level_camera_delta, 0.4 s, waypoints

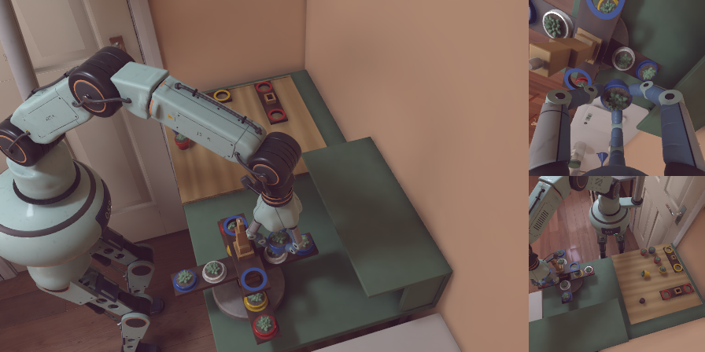R -3 890 584, 1 100 1, 97 -1 25, 40, tips 0 -29 145, 24 14 145, -24 14 145. Base. Camera 1130, -3 76 65, 100 4 0

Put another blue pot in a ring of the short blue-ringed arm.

R449512446500500501486t500528486i466482479m533479478 B499500500
